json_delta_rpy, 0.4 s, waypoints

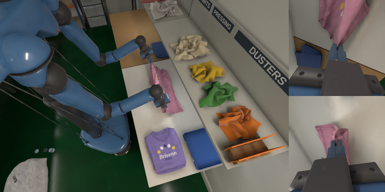R 556 -204 152, 32 0 -95, -95 -4 -32, 4. L 567 220 160, 33 0 -94, -94 -7 -33, 4. Base. Camera 348 -592 1002, 9 50 -86, 97 -23 -3

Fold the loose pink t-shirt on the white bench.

{"right": {"position": {"x": 12.1, "y": -0.9, "z": 44.2}, "rotation": {"roll": -0.3, "pitch": -6.5, "yaw": 0.6}, "grip": 0.00}, "left": {"position": {"x": 7.7, "y": -0.9, "z": 51.3}, "rotation": {"roll": -0.5, "pitch": -7.0, "yaw": 1.0}, "grip": 0.06}, "base": {"forward": 0.1, "left": 0.0, "turn_left": 0.0}}
